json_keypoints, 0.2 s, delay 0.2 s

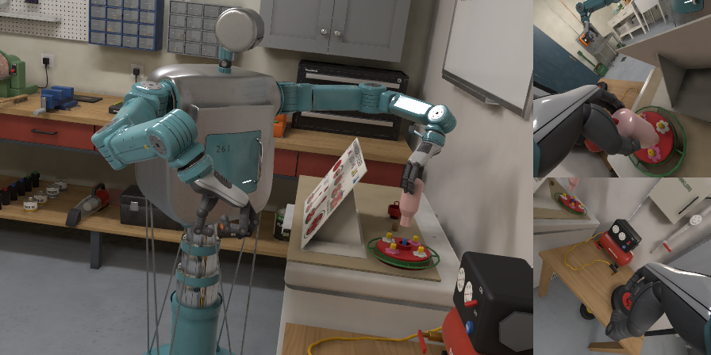R 603 -381 258, 0 0 -100, 62 79 0, 26, tips 16 18 107, 16 75 108, 6 44 74. L 478 398 216, 0 0 -100, -26 97 0, 48, tips 15 -11 125, 24 -74 125, 6 -74 125. Base. Camera 1356 -976 682, -71 64 -29, 64 76 10
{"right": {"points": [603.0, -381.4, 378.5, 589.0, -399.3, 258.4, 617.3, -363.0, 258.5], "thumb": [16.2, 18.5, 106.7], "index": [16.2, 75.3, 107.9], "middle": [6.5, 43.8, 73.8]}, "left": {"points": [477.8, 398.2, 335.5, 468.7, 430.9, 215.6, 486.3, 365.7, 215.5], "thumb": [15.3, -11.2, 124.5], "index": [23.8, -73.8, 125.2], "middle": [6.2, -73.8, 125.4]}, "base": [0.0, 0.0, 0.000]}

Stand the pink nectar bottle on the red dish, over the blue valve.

{"right": {"points": [600.6, -379.1, 380.8, 586.9, -397.0, 260.7, 615.0, -360.8, 260.8], "thumb": [16.1, 18.6, 106.7], "index": [15.9, 75.4, 107.9], "middle": [6.5, 43.8, 73.9]}, "left": {"points": [475.4, 400.4, 336.2, 468.5, 426.0, 216.2, 482.3, 374.8, 216.2], "thumb": [17.2, -38.6, 119.5], "index": [22.0, -59.6, 122.2], "middle": [6.0, -59.7, 121.2]}, "base": [21.5, -24.5, -0.027]}
